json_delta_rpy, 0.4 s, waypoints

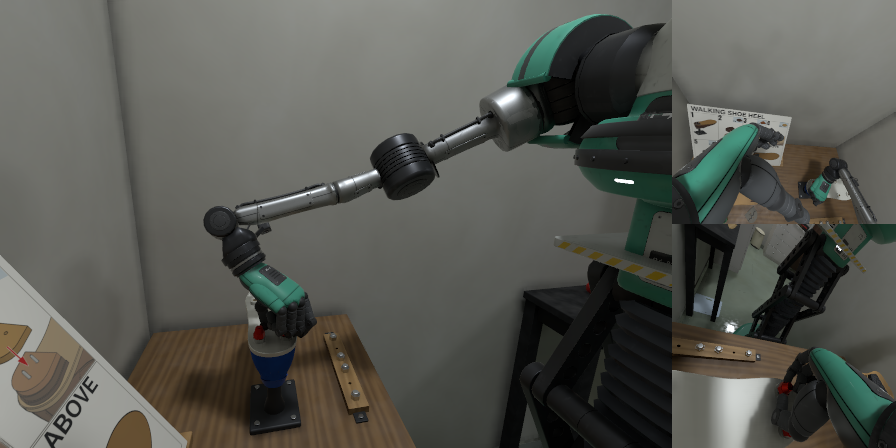R 479 -243 168, 0 -1 -100, -86 52 0, 6, tips 17 32 106, 18 63 108, 6 43 73, -10 40 65, -21 39 59. L 498 30 646, -4 -73 -68, -93 -23 29, 96, tips 15 12 123, 21 -106 124, 4 -106 125, -13 -107 122, -28 -104 102. Base. Camera 514 262 494, -23 -94 -24, -97 23 2

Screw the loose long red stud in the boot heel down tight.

{"right": {"rotation": {"roll": -0.1, "pitch": 0.1, "yaw": -4.5}, "grip": 0.09, "thumb": {"thumb_x": 0.1, "thumb_y": -3.3, "thumb_z": 1.3}, "index": {"index_x": -0.4, "index_y": 2.9, "index_z": -0.3}, "middle": {"middle_x": 0.4, "middle_y": 0.1, "middle_z": -1.4}, "ring": {"ring_x": 0.0, "ring_y": -0.1, "ring_z": 0.7}, "little": {"little_x": 0.3, "little_y": 0.0, "little_z": 0.5}}, "left": {"position": {"x": 0.6, "y": -0.3, "z": -0.3}, "rotation": {"roll": 0.1, "pitch": 0.1, "yaw": 0.1}}, "base": {"forward": 0.4, "left": -0.1, "turn_left": 0.0}}
